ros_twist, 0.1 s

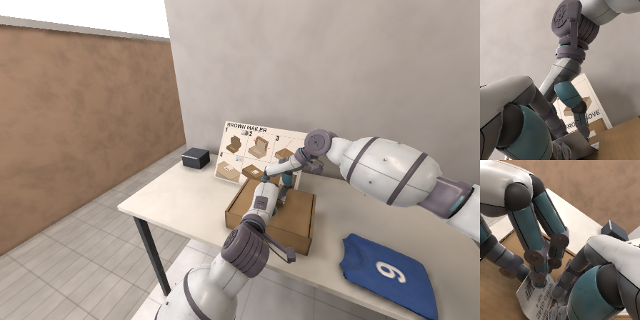R 793 52 103, 1 1 -100, 11 99 1, 12, tips 22 41 153, 29 73 154, 6 75 154. L 732 58 130, 78 -6 -63, -63 -5 -77, 1, tips 21 -45 153, 30 -65 154, 5 -69 154. Base. Head 17 29. Camera 241 26 548, 84 25 -49, 29 -96 0

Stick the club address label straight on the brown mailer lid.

right_twist: {linear: {x: 0.000, y: 0.000, z: 0.000}, angular: {x: 0.00, y: 0.00, z: 0.00}}
right_gripper: {position: 0.013}
right_thumb: {thumb_x: 0.000, thumb_y: 0.000, thumb_z: 0.000}
right_index: {index_x: 0.000, index_y: 0.000, index_z: 0.000}
right_middle: {middle_x: 0.000, middle_y: 0.000, middle_z: 0.000}
left_twist: {linear: {x: -0.001, y: 0.000, z: 0.009}, angular: {x: 0.00, y: 0.00, z: 0.00}}
left_gripper: {position: 0.012}
left_thumb: {thumb_x: 0.002, thumb_y: 0.055, thumb_z: 0.001}
left_index: {index_x: 0.000, index_y: -0.055, index_z: 0.002}
left_middle: {middle_x: 0.000, middle_y: -0.037, middle_z: 0.000}
cmd_vel: {linear: {x: 0.000, y: 0.000}, angular: {z: 0.00}}
head: {pan: 0.00, tilt: 0.00}
